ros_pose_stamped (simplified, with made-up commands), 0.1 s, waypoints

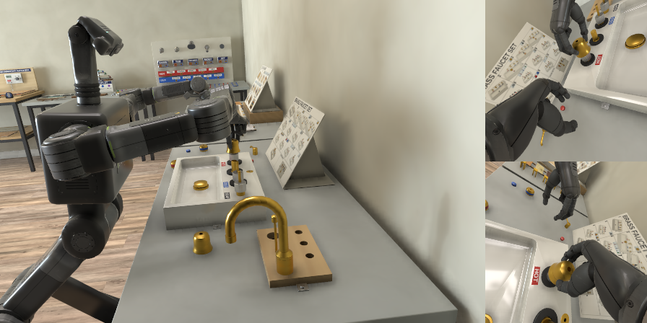R 428 251 155, 0 1 -100, 39 92 1, 38, tips 14 20 124, 24 72 126, 6 72 126, -10 43 56, -22 41 51. L 387 445 150, 0 -1 -100, -73 68 -1, 49, tips 15 -15 124, 24 -79 126, 6 -79 125, -10 -40 66, -21 -39 59. Base. Camera 367 -1003 519, 7 94 -33, 99 -10 -6
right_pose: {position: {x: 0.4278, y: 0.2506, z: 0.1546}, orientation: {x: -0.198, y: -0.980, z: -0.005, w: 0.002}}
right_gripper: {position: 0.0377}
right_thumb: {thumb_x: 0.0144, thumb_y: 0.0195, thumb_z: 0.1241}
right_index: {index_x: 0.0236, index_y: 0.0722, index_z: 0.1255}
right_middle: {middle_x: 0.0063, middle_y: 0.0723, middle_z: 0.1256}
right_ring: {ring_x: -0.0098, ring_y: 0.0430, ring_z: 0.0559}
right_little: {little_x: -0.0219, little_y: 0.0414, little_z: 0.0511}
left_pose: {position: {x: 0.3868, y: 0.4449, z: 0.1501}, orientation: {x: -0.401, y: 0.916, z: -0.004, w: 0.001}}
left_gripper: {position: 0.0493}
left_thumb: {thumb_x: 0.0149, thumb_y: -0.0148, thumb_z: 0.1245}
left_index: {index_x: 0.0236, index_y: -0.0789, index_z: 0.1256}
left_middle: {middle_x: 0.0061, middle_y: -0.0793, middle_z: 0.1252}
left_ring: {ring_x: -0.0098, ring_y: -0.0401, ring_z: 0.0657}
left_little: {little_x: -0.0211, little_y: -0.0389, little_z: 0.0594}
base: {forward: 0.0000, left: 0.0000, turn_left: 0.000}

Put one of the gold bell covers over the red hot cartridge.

right_pose: {position: {x: 0.4292, y: 0.2519, z: 0.1483}, orientation: {x: -0.202, y: -0.979, z: -0.007, w: -0.001}}
right_gripper: {position: 0.0235}
right_thumb: {thumb_x: 0.0161, thumb_y: 0.0366, thumb_z: 0.1210}
right_index: {index_x: 0.0226, index_y: 0.0641, index_z: 0.1240}
right_middle: {middle_x: 0.0062, middle_y: 0.0631, middle_z: 0.1229}
right_ring: {ring_x: -0.0099, ring_y: 0.0432, ring_z: 0.0558}
right_little: {little_x: -0.0215, little_y: 0.0414, little_z: 0.0510}
left_pose: {position: {x: 0.3864, y: 0.4448, z: 0.1506}, orientation: {x: -0.400, y: 0.916, z: 0.003, w: -0.003}}
left_thumb: {thumb_x: 0.0151, thumb_y: -0.0155, thumb_z: 0.1245}
left_index: {index_x: 0.0236, index_y: -0.0787, index_z: 0.1256}
left_middle: {middle_x: 0.0060, middle_y: -0.0784, middle_z: 0.1252}
left_ring: {ring_x: -0.0099, ring_y: -0.0410, ring_z: 0.0648}
left_little: {little_x: -0.0215, little_y: -0.0390, little_z: 0.0589}
base: {forward: 0.0000, left: 0.0001, turn_left: 0.000}
